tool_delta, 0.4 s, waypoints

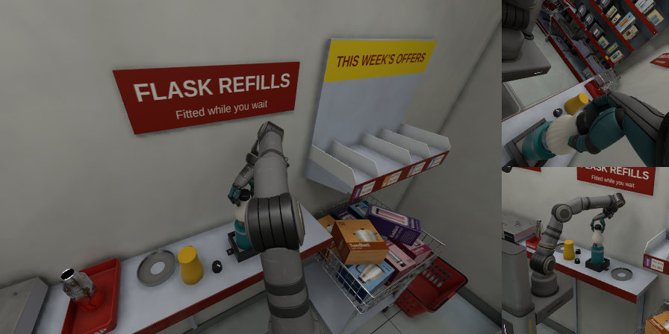R -20 419 460, 0 100 0, -81 0 -59, 35, tips 13 15 104, 18 63 105, 3 63 105. Base. Camera 652, 0 54 84, 100 0 0

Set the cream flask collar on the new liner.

R500501516500500498485t502524493i499484496m500491497 B500500500
